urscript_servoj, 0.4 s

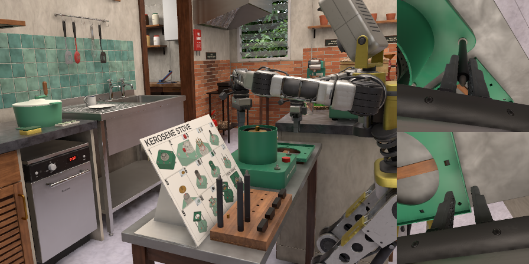R joints 116 82 -121 122 -89 84 40, 343 -349 868, 0 0 -100, -1 -100 0, 26. L joints 98 0 -92 58 98 -92 -85, 514 -30 937, 0 0 -100, 59 -80 0, 15. Torso joints 335. Base. Camera 34 1324 1207, 44 -87 -20, -90 -44 -4
servoj([2.0314, 1.4257, -2.1085, 2.1287, -1.5603, 1.4712, 0.6918]) # right
rq_move(194) # right
servoj([1.7174, 0.0055, -1.6120, 1.0188, 1.7154, -1.6111, -1.4911]) # left
rq_move(220) # left
set_torso([0.335])
set_base([0.000, 0.000, 0.0000])

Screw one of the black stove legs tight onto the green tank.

servoj([2.0320, 1.4264, -2.1080, 2.1294, -1.5599, 1.4723, 0.6917]) # right
servoj([1.7013, 0.0035, -1.5822, 1.0167, 1.6882, -1.6283, -2.3867]) # left
rq_move(255) # left
